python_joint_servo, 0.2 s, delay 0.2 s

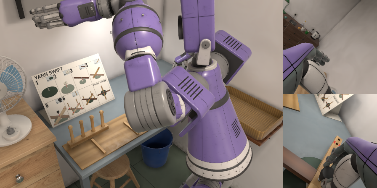R joints 36 50 22 47 68 -87 -81, 396 -577 114, 0 1 -100, 80 60 0, 24, tips 15 26 124, 26 64 126, 7 66 125, -10 43 56. L joints 42 124 33 119 80 -88 148, 334 359 785, 98 -7 -20, -6 -100 6, 96, tips 15 12 123, 21 -106 124, 4 -106 125, -13 -107 122. Torso joints 511. Base. Camera -284 824 1014, 47 -67 -57, -82 -58 0
right.servo_j([0.633, 0.881, 0.378, 0.824, 1.191, -1.524, -1.409])
right.gripper.move(0.024)
right.move_thumb(0.015, 0.026, 0.124)
right.move_index(0.026, 0.064, 0.126)
right.move_middle(0.007, 0.066, 0.125)
right.move_ring(-0.010, 0.043, 0.056)
left.servo_j([0.732, 2.170, 0.568, 2.073, 1.395, -1.536, 2.584])
left.gripper.move(0.096)
left.move_thumb(0.015, 0.012, 0.123)
left.move_index(0.021, -0.106, 0.124)
left.move_middle(0.004, -0.106, 0.125)
left.move_ring(-0.013, -0.107, 0.122)
torso.move(0.511)
base.move(0.000, 0.000, 0.000)

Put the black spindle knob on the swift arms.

right.servo_j([0.623, 0.869, 0.379, 0.813, 1.188, -1.498, -1.431])
right.gripper.move(0.009)
right.move_thumb(0.020, 0.059, 0.112)
right.move_index(0.021, 0.043, 0.118)
right.move_middle(0.006, 0.051, 0.119)
